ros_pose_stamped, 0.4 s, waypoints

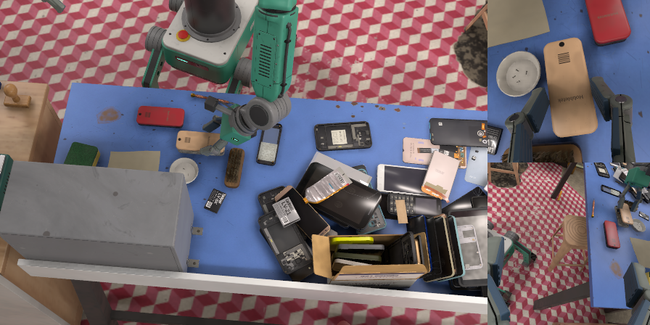R 420 -125 956, -14 84 -53, 97 23 11, 116. L 584 282 794, 21 -61 -76, -95 -32 0, 49. Camera 1159 643 2139, -37 -18 -91, -40 92 -1
right_pose: {position: {x: 0.4199, y: -0.1246, z: 0.9559}, orientation: {x: -0.521, y: -0.703, z: -0.336, w: 0.349}}
right_gripper: {position: 0.1160}
left_pose: {position: {x: 0.5843, y: 0.2821, z: 0.7942}, orientation: {x: 0.762, y: -0.549, z: 0.280, w: 0.198}}
left_gripper: {position: 0.0486}

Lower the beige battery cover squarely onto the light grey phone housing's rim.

right_pose: {position: {x: 0.4202, y: -0.1244, z: 0.9558}, orientation: {x: -0.521, y: -0.703, z: -0.336, w: 0.349}}
left_pose: {position: {x: 0.5827, y: 0.2808, z: 0.7779}, orientation: {x: 0.762, y: -0.549, z: 0.279, w: 0.200}}
left_gripper: {position: 0.0370}
